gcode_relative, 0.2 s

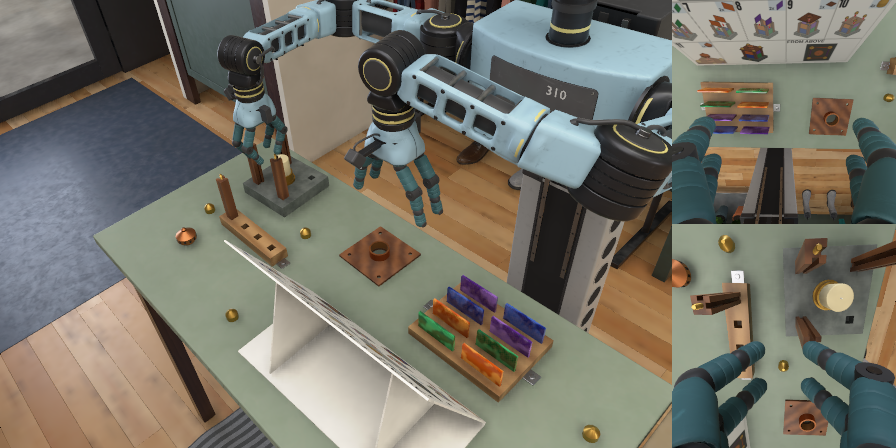R 381 -474 187, 0 0 -100, -100 -3 0, 31, tips 19 -23 131, 19 24 131, -19 23 131, -19 -24 131. L 407 -52 315, 0 0 -100, 0 -100 0, 112, tips 19 66 131, 19 -66 131, -19 -66 131, -19 66 131. Base. Camera 903 434 895, -45 -59 -67, -74 67 -10

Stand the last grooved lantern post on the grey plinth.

T1 G91 G1 X41.7 Y-14.2 Z-2.0 A0.0 B0.0 C-0.7 S30.6
T2 G91 G1 X0.4 Y-0.1 Z-0.2
